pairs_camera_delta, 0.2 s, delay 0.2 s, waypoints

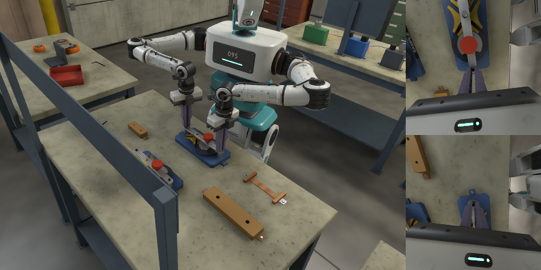R -74 -52 1357, -3 79 61, 90 -24 36, 8. L 71 50 1234, -4 79 61, 74 -39 55, 9. Base. Camera 862, 3 -79 -61

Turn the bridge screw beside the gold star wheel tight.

R: position x=+0 y=+1 z=-1 rotation rx=-1.2 ry=+22.9 rz=+17.7 grip=-8 | L: position x=+1 y=+0 z=+0 rotation rx=-1.2 ry=+22.9 rz=+17.4 grip=-9 | base forward=+0 left=+0 turn_left=+0.0
